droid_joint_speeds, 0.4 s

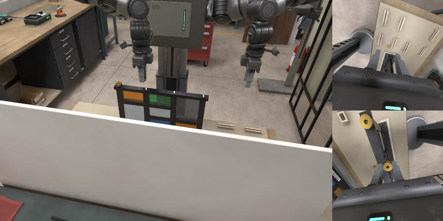R joints 115 10 -105 114 -70 19 107, 437 -69 1177, -1 0 -100, -100 5 1, 25. L joints 134 55 -131 128 -73 17 67, 409 379 1185, 0 0 -100, 100 0 0, 40. Torso joints 886. Base. Camera 1343 161 1722, -78 -11 -62, -15 99 1

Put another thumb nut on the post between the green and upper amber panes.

[0.02, -0.08, -0.06, -0.16, 0.04, 0.03, -0.08, 1.00, 0.01, 0.00, 0.01, 0.02, 0.00, 0.00, 0.02, 0.63, 0.000, 0.000, 0.000, 0.000]
